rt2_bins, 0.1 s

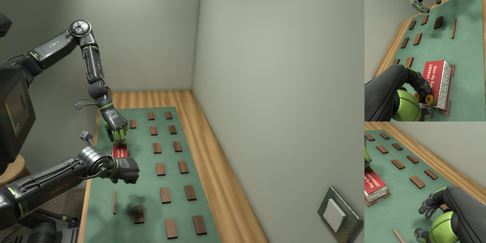R 441 -221 949, -15 31 -94, 90 43 0, 26, tips 15 26 124, 24 67 125, 6 68 125, -10 40 66, -21 39 59. L 410 46 905, 0 0 -100, -62 79 0, 22, tips 15 -28 125, 24 -65 125, 6 -65 125, -10 -40 66, -21 -39 59. Base. Camera 481 -882 1587, 19 82 -53, 98 -19 6

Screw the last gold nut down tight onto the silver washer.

0 128 128 128 128 128 128 184 128 128 128 128 128 128 128 128 128 128 128 128 128 128 128 128 128 128 128 129 144 197 128 128 128 128 128 128 128 128 128 128 128 128 128 128 128 128 128 128
